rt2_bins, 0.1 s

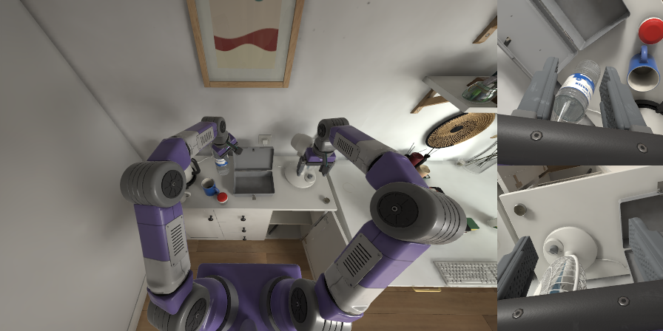R 457 -254 1180, 0 0 -100, 0 100 0, 94. L 568 85 1150, 22 -19 -96, -62 73 -29, 44. Camera 45 1 1743, 62 1 -78, 1 -100 0

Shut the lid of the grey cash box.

0 128 128 128 128 128 128 0 139 125 121 122 125 141 135
